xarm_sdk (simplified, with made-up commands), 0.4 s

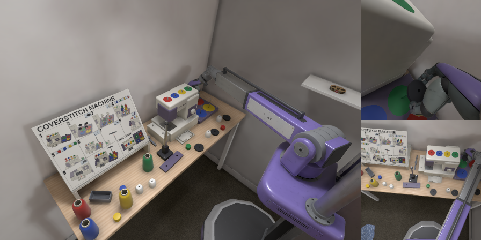R 794 -304 146, -1 0 -100, 95 31 -1, 52, tips 15 13 122, 24 81 123, 6 80 123, -8 28 65, -17 31 56. Base. Camera 203 705 921, 41 -63 -66, -79 -61 8
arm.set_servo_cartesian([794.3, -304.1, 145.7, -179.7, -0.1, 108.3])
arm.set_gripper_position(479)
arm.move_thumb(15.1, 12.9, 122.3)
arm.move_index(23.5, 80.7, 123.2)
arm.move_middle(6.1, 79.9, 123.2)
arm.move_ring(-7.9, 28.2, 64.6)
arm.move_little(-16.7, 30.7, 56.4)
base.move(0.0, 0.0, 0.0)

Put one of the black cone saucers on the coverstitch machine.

arm.set_servo_cartesian([793.1, -301.6, 135.3, -179.7, -0.1, 108.3])
arm.set_gripper_position(343)
arm.move_thumb(15.1, 21.8, 121.3)
arm.move_index(23.6, 77.3, 123.2)
arm.move_middle(6.1, 73.4, 122.1)
arm.move_ring(-8.2, 28.4, 63.7)
arm.move_little(-16.6, 31.0, 57.8)
base.move(0.0, 0.1, 0.0)
